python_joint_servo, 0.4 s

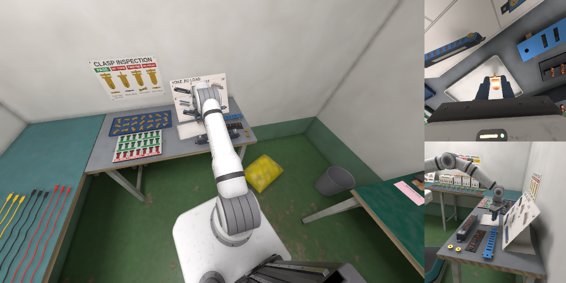R joints 12 67 54 2 63 -156, 751 -141 54, -6 5 -100, -61 -80 0, 24. Torso joints 540. Camera -7 117 766, 57 -28 -77, -44 -90 0
arm.servo_j([0.211, 1.163, 0.946, 0.037, 1.099, -2.721])
arm.gripper.move(0.024)
torso.move(0.540)

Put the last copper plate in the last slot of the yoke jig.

arm.servo_j([0.218, 0.993, 1.126, -0.004, 1.025, -2.361])
arm.gripper.move(0.022)
